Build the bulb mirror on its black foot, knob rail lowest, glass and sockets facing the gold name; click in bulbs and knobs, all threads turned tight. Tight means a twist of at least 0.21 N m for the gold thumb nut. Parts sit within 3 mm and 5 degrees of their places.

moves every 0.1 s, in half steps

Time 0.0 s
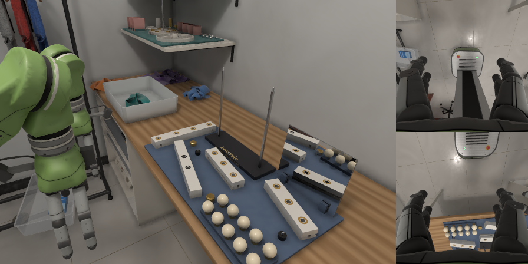C529 R446586330500600500456500590126t518426647i518574647m482574647r482426647e386550290 L425596387500600500544500410126t518574647i518426647m482426647r482574647e351554380

R498500499 L498500499t500499500i500501500m500501500r500499500
R515502496500494500500t500506500i500494500m500494500r500506500 L499500508500492500500t500494500i500506500m500506500r500494500
R541504492500482500500t500512500i500489500m500489500r500511500 L497500521500480500500t500488500i500512500m500512500r500488500
R572508486500470500500t500511500i500489500m500489500r500511500e549502528 L496502538500464500500t500489500i500511500m500511500r500489500
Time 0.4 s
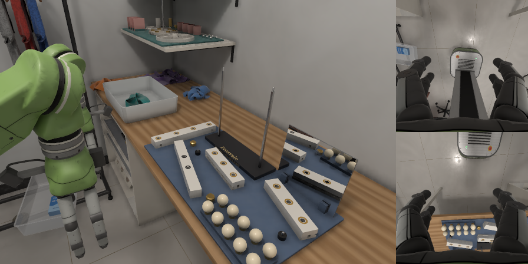C529 R452587329499600500448500585113t518435647i518565647m482565647r482435647e389550291 L425596390500600500553500415113t518564647i518436647m482436647r482564647e351554381

R599512479500458500500t500509499i500490499m500490499r500510499 L496504553500450500500t500491500i500511500m500511500r500489500
R614514470498448499500t500506500i500489500m500489500r500511500 L496504562500442500500t500494500i500511500m500511500r500489500
R618514463498442499500t500505500i500489500m500489500r500511500 L496504564500440500500t500495500i500511500m500511500r500489500
R610516451500438500500t500505500i500488500m500488500r500512500 L496506564502440501500t500495500i500511500m500511500r500489500
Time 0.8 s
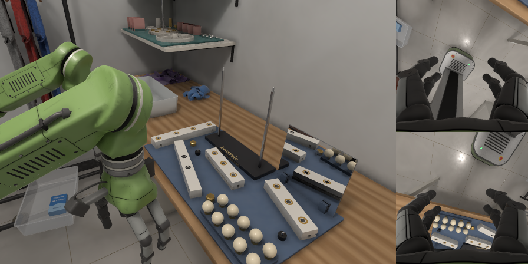C529 R476590322498600499419499559091t518444647i518552647m482552647r482448647e405548298 L424597404500600499584499446091t518556647i518449647m482449647r482551647e353556382

R598516443501436498500t500507500i500489500m500489500r500511500e573500504 L496504564502440501500t500493500i500511500m500511500r500489500e513496510
R582518434502436496500t500508500i500489500m500489500r500511500e560498494 L494502563502440501500t500492500i500511500m500511500r500489500
R569518426502436496500t500508500i500495500m500495500r500505500 L492502562502440501500t500492500i500504500m500504500r500496500
R554518419501436498500t500509500i500495500m500495500r500505500 L492504562502440501500t500491500i500505500m500505500r500495500
